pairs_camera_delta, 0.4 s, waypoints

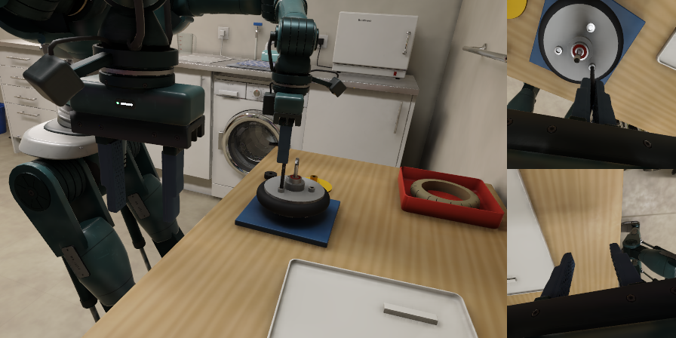R -112 34 363, -8 92 38, -98 -15 15, 49. L 56 -26 671, -7 92 38, -10 37 -92, 5. Base. Camera 371, 6 -92 -38

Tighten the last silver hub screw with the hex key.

R: position x=+31 y=-31 z=+52 rotation rx=+10.1 ry=+1.5 rz=-1.9 grip=-16 | L: position x=+1 y=-18 z=-8 rotation rx=+0.1 ry=-4.0 rz=-1.7 grip=-5
